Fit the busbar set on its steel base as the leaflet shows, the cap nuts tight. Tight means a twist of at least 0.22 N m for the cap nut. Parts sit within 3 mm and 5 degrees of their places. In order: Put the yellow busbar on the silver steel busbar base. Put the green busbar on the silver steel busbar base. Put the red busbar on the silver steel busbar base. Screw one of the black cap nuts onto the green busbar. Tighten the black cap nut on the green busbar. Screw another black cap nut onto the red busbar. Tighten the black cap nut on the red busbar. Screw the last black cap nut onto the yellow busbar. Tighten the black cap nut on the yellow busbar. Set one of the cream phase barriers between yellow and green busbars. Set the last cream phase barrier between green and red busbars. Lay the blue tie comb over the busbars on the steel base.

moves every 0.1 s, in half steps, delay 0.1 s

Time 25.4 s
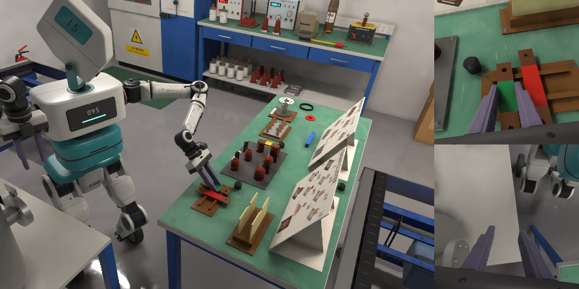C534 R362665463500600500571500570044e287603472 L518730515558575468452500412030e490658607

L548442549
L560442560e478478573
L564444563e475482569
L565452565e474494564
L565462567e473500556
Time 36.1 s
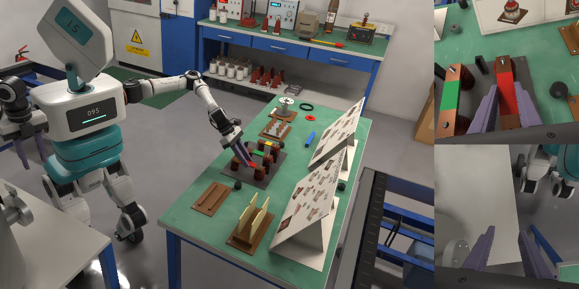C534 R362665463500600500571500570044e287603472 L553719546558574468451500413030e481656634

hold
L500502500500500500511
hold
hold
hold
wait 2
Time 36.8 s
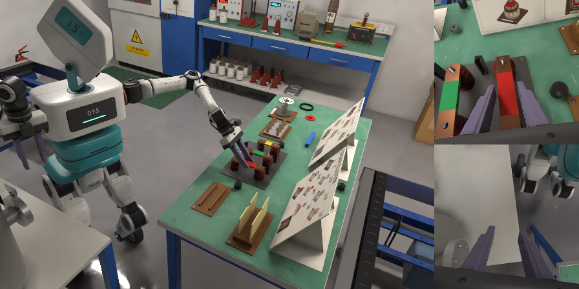C534 R362665463500600500571500570044e287603472 L553719545558574468451500413041e481656634

L500492502
L500478502
L497454504498504500503
L495432507498508498500
L494420513498510498500
L493416515498512498500
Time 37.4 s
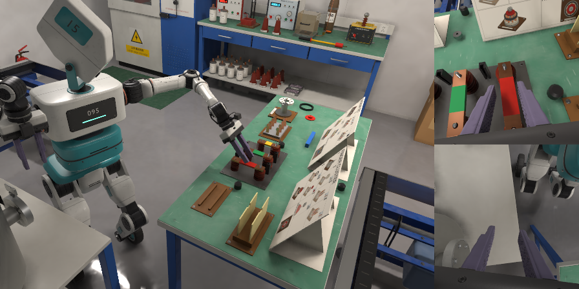C534 R362665463500600500571500570044e287603472 L552707547558573465448500415041e478655638

L493428515498510498500
L494448509498508498500
L497470504
hold
hold
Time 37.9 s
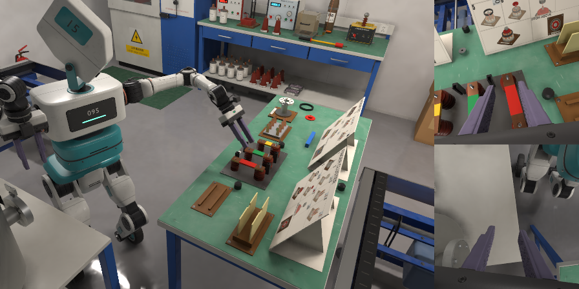C534 R362665463500600500571500570044e287603472 L551693550557572460442500418044e476655641

L500500500
hold
L500500500 B501500503
B502500512
B504500525
R502500500 L501502504 B507500538
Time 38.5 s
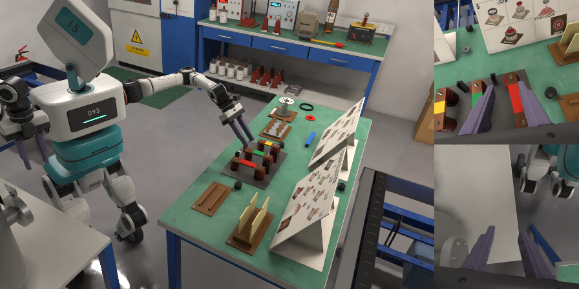C534 R366665463500600500568500573044e291603468 L552693556558572462445500416044e473655645

B509500550
B511501560
L500500502 B512501567
R502500500 B513501572
B513501574
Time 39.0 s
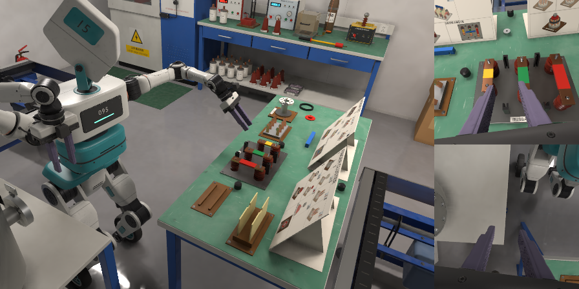C534 R393665462500600500550500587044e319603451 L552693597565572476466500406044e455655665

B513501575
B512501573
B512501569
B511501561
B509500552
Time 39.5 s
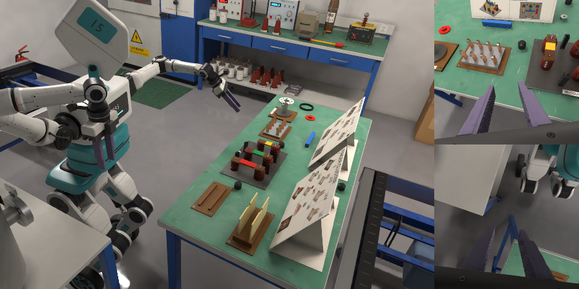C534 R421665469500600500527500596044e349603441 L543693638569572493490500401044e434655679

L500500498 B507500542
B505500530
R498500500 L500500498 B503500516
L503500496 B502500507
B505500508
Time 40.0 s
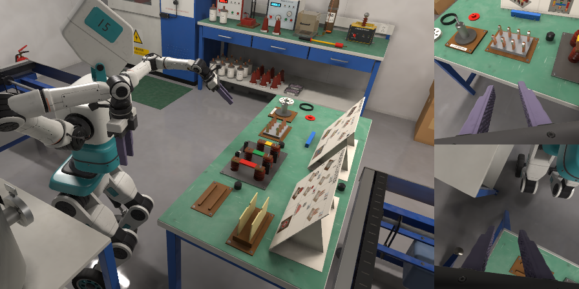C534 R434665475500600500516500599044e369603438 L535693657569572501502500400044e420655686

B510500517
L499502504 B516500529
B522501539
B527501548
B531502556
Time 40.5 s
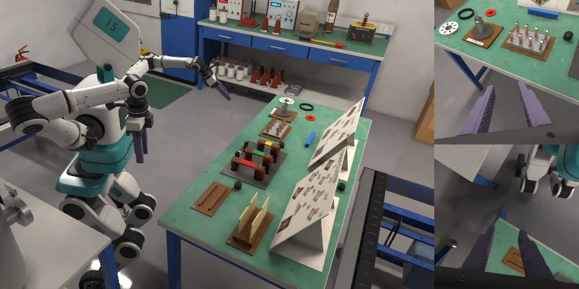C534 R452665481500600500504500600044e392603437 L531693674569572509514500401044e414655689

R502500500 B534502563
L500500502 B538502568
B540503573
L500500502 B542503577
B543503579
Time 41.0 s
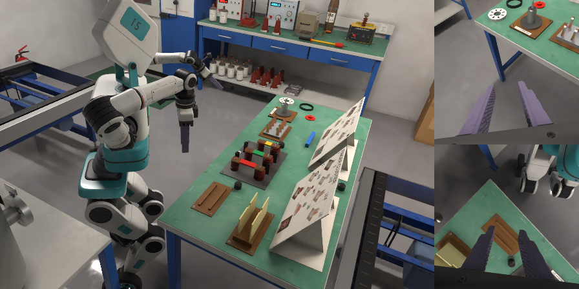C534 R490665503500600500478500597044e443603444 L515693710564572527539500408044e397655694

R500500502 B544503579
B544503579
L500502500 B543503577
B540503573
B537503569
